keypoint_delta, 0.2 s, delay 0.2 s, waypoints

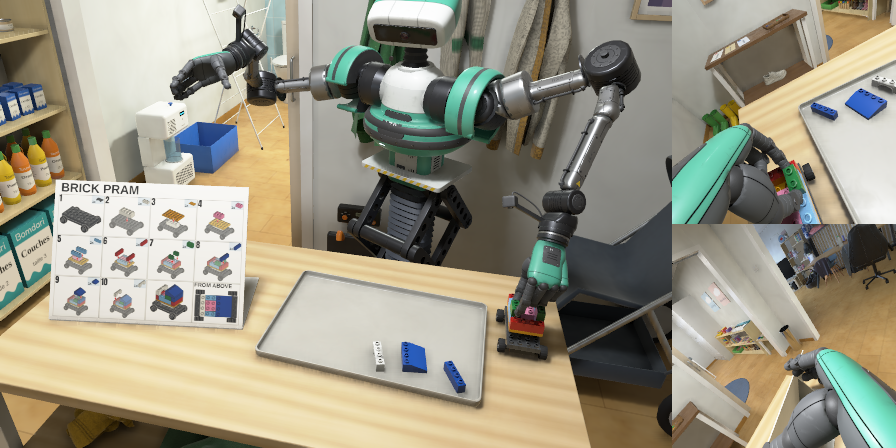R -299 296 1170, 6 34 -94, -100 3 -5, 96, tips 15 -12 123, 21 106 124, 4 106 125, -13 107 122, -28 104 102. L 380 635 826, -22 97 4, 22 1 98, 14, tips 18 -26 124, 17 -66 125, 7 -45 62, -10 -43 56, -22 -41 51. Camera 732, 1 48 88, 100 -2 0

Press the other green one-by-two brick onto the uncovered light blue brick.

R500500500500501499500501500 L502500501500500506498500498t500503500i500498500m500500500r500500500l500500500
